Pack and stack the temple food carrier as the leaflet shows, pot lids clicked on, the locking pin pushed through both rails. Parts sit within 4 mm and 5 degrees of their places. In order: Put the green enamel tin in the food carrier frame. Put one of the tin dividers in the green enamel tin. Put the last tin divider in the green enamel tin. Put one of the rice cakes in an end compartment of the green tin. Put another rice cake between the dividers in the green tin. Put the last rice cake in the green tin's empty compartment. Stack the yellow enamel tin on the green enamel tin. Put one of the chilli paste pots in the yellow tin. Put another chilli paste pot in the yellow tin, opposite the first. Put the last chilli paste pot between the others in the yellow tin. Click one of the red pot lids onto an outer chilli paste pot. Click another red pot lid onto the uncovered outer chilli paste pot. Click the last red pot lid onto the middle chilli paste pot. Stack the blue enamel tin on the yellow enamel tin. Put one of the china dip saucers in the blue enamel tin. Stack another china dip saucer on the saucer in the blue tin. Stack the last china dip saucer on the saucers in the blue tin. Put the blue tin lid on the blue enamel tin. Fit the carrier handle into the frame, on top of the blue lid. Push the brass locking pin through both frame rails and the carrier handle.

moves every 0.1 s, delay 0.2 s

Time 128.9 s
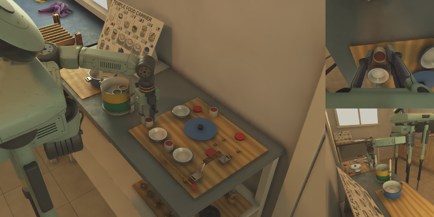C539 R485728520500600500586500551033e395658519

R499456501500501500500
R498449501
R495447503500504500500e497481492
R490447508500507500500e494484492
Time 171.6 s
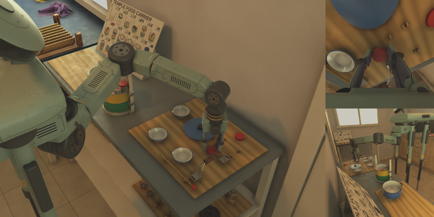C539 R546727479501600500600499501039e463656515

R476461516500503501500
R468463522500504501500
R464468525500505501500
R461473527500505501500
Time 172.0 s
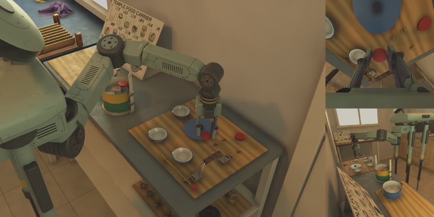C539 R537711485501600500600499496039e452648517

R459477528500505501500
R457479529500505501500
R458481529500505501500e454500505
R457483530500505501500
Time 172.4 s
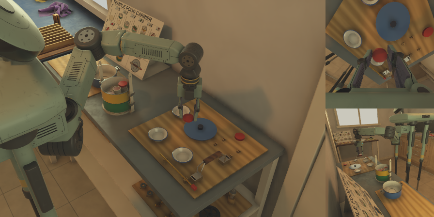C539 R520701497501600500599499489039e432644520

R456485530500505501500
R456486530500506501500
R457486530500506500500
R456486530500505500500
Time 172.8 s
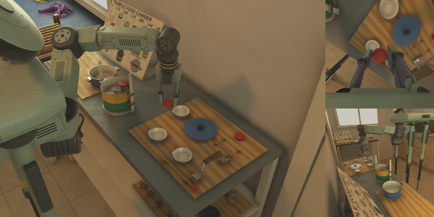C539 R501694509501600500598499481039e412645520

R456486530500505501500
R457486530500505501500
R457486530500505501500
R456486531500506501500
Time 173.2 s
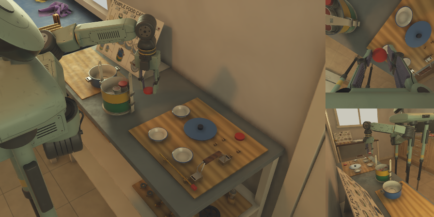C539 R483688521501600500596499474039e394647516

R456487531500506501500e468495483
R456488531500505500500e470493481
R455490530501505500500
R456493529501506501500e476499484
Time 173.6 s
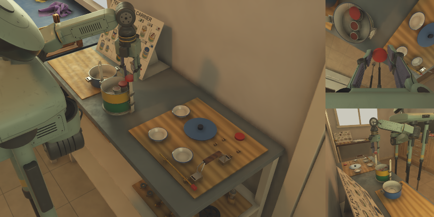C539 R464682534501600500594499466039e380647509

R459496529500505501500e479493482
R468502523500504501500e484496487
R479508515
R490508507
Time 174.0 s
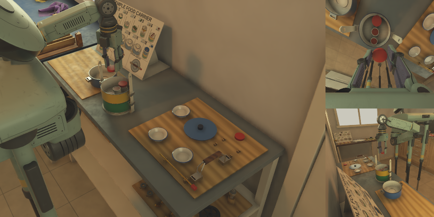C539 R447680545501600499591499459039e372646503

hold
hold
hold
R501512500500501500500
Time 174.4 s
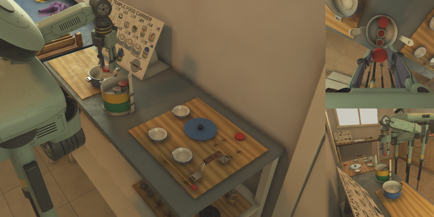C539 R444682547500600500591500458039e370647502

R501526499
R500539499
R500545500
R500545500
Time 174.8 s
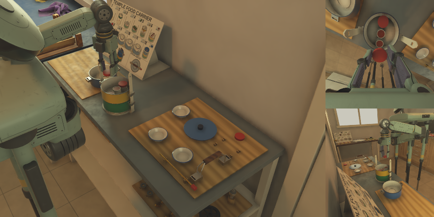C539 R445692547500600500591500458039e369652503

R500539500
R500531500
R500521500
R500511500
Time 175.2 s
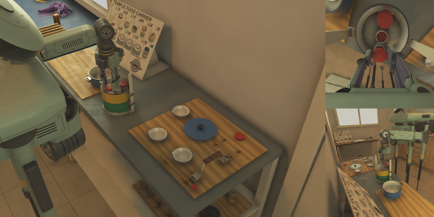C539 R445709547500600500591500458039e366660504

hold
hold
R499502500
R499505500
R499507500
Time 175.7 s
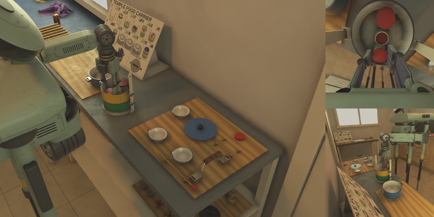C539 R445711547500600500591500458039e366661504

R500507500
R500505500
hold
hold
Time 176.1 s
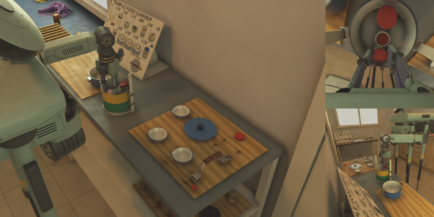C539 R444714547500600500591500458039e366662504

R500505500
R500508500
R500510500
R500512500
hold
R500509499
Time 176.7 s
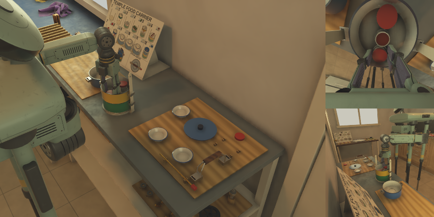C539 R444714547500600500591500458040e366662504

R500505499500500500500
R500501499
hold
hold
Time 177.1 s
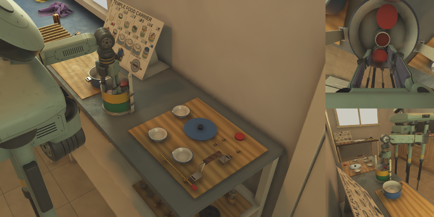C539 R444715547500600500591500458039e365663503

R500501500500500500510
R500501500500500500503
hold
hold
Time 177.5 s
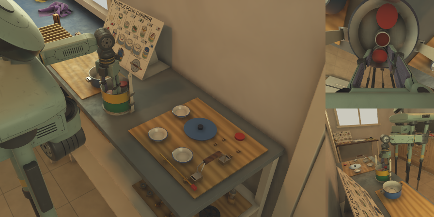C539 R444715547500600501590500457042e365663503

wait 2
R500490500
R500479500
R500472500
R501469499
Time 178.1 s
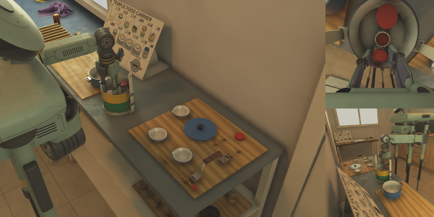C539 R444712547500600500591500458042e365661503

R504462499
R507455498
R514452495
R521454492
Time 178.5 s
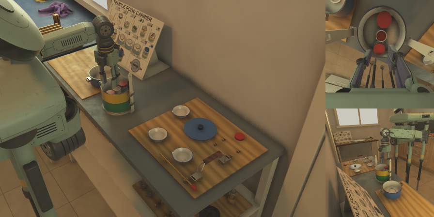C539 R445697547500600501591500457042e368652503

R533461488499501500500
R541473485499501500503
R548486483
R550497481500501500500
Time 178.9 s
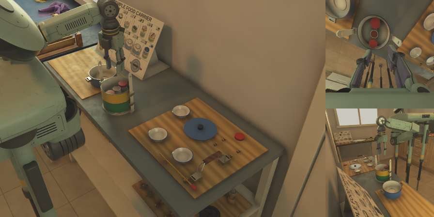C539 R456679543500600500590500457042e379642506

R551507481e536498516
R551512481
R549516482
R547518483500501499500
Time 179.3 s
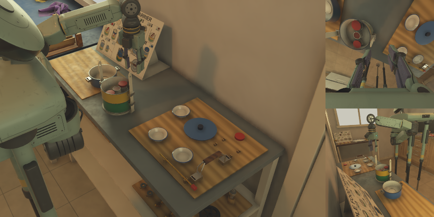C539 R477679535500600500590500456045e395640513

R547520483500501499503
R548522483500501499500
R548522482
R547521482500501500500
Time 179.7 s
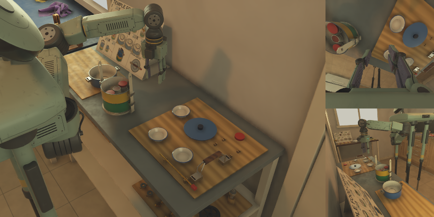C539 R498687528500600500589500455048e411641518

R548521482
R548521483500501499500
R548521483
R548521483501501499503
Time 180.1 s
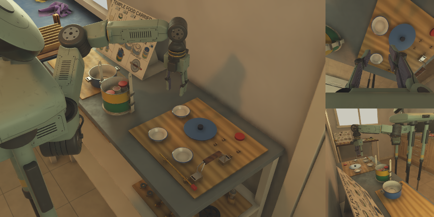C539 R518696520499600499589501454048e431643520

R547521483
R548521483500501499500
R548521483500501499500
R549522483
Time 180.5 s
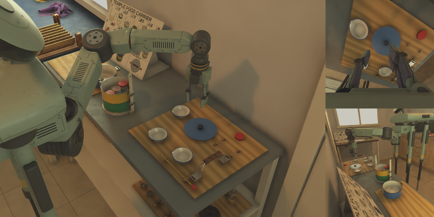C539 R538704513499600500588501453051e451648517

R547521483
R547521483500501499500
R547521484501501499503
R545520484501501499500
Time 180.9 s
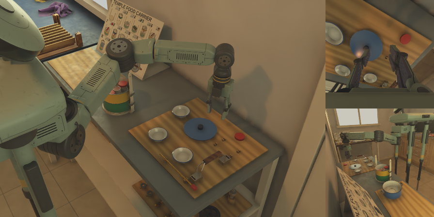C539 R558713506499600500588500452051e471655510

R536516487
R526512491
R513506497
R505502500
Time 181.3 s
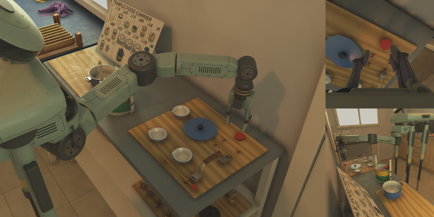C539 R575721500499600500587500451054e486661500

hold
hold
R500509500
R501518501500501500500
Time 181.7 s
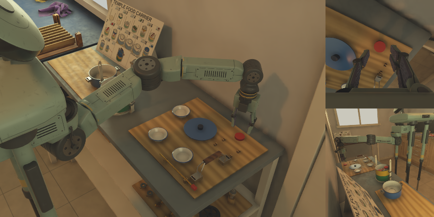C539 R578722499500600500587500451054e487661499

R501524501
R500523500
R499519500
R500514500
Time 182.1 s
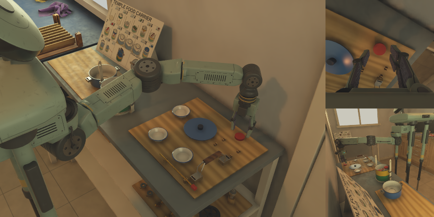C539 R578729499500600500587500450054e487666499

R500508500
R500503500
hold
R500500500499500500471
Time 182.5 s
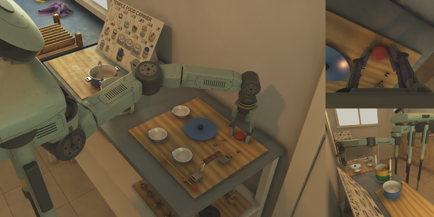C539 R578734499500600500587500450054e487667500

hold
hold
hold
hold
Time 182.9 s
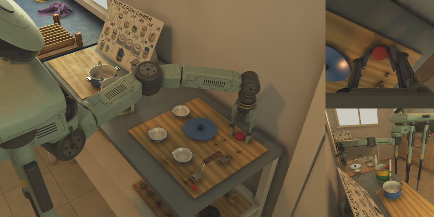C539 R578734499500600499587500450048e487668500

hold
hold
hold
hold
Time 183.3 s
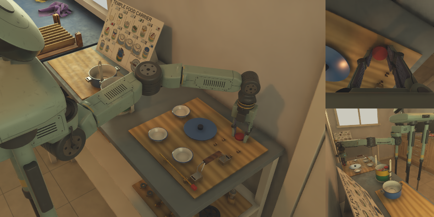C539 R578734499500600499587500450039e487668500

hold
R500491500
R499481501
R494471503
R486467506
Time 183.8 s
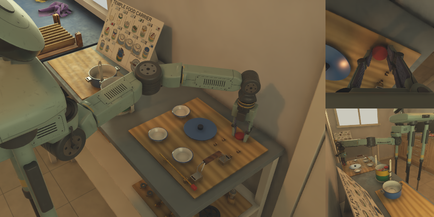C539 R578731499500600500587500450039e487666500

R474466511500499500500
R463466516
R457469519
R455472520
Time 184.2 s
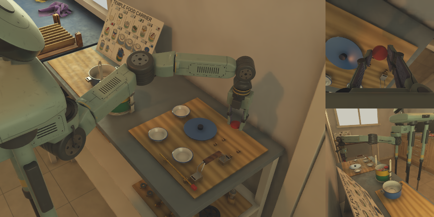C539 R568717504501600500587499451039e477657507

R453475521500499501500
R451477521
R451479522
R451480522499499501500e453490513
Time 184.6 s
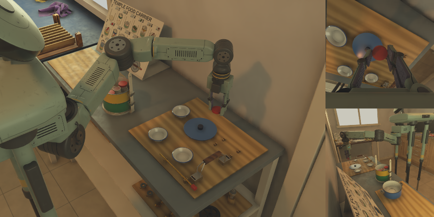C539 R548706512501600501588499452039e457649515

R451480522e453492510
R451481521
R450481522
R452481522500499501500
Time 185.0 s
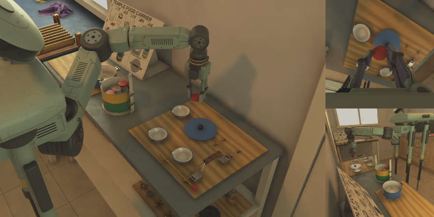C539 R527697521501600500588499453039e437644519

R450481523
R450481522
R451482521499499501500
R450481522
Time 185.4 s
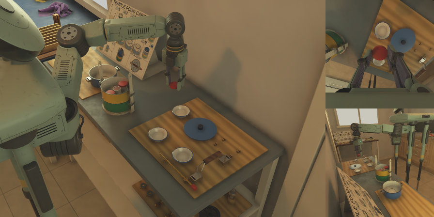C539 R507689530501600501588499453039e417641518

R452482522
R451482523500499500500
R450483522
R449485522500499501500
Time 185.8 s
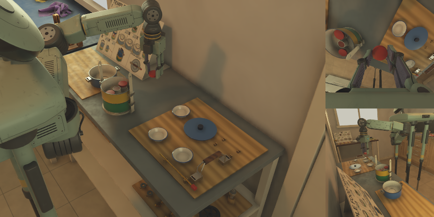C539 R486681539501600500589499455039e400640515

R449487522
R449491523500499501500
R451498522
R455507521
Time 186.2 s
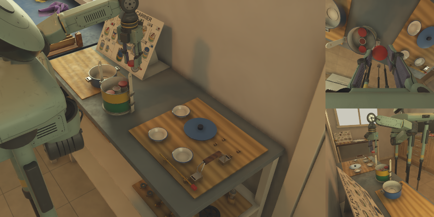C539 R464676548501600500590500456039e386640509

R468515515
R483519507
R494514502
R499505501500499500500
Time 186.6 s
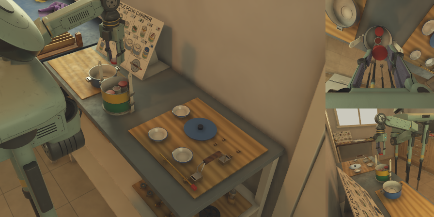C539 R450681554500600500590500456039e377644506

hold
hold
R500513499
R499527499
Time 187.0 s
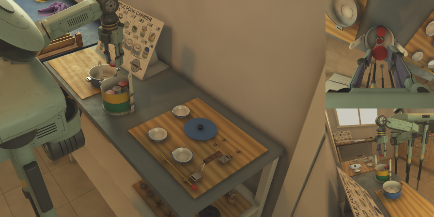C539 R450682554500600500590500457039e377645506

R499539500
R499545500
R500545500e492526504
R500540500e493523503
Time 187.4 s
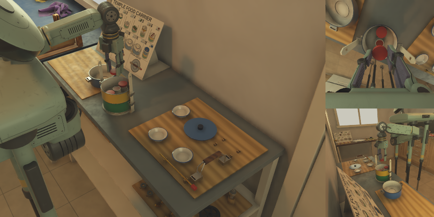C539 R449697554500600500590500457039e374652507

R500531500
R500522499
R500511500
hold
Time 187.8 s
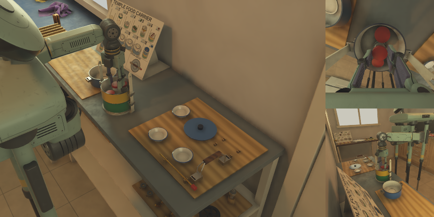C539 R450711554500600500590500457039e372659508

hold
hold
R500501500501501500500
R500504500
R499506500
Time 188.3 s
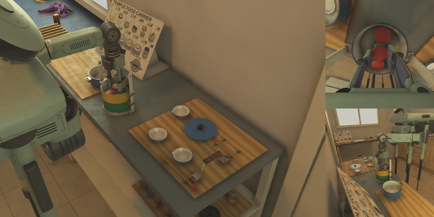C539 R450712554500600500590500456039e372660508

R499507500
R500505500
hold
hold
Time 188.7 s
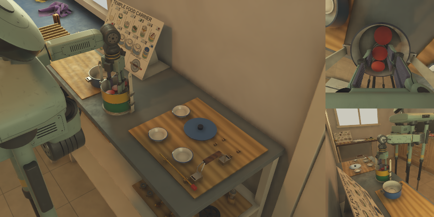C539 R449714554500600501590500456039e371661508

R500504500
R500507500
R500509500
R500511500
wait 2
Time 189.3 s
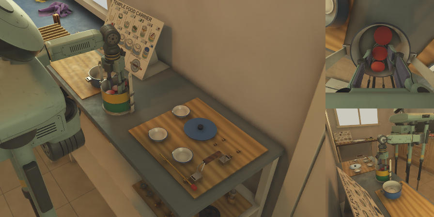C539 R449715554500600501590500456039e371661508

R500506500
R500502500
hold
hold
R500502500499500500510
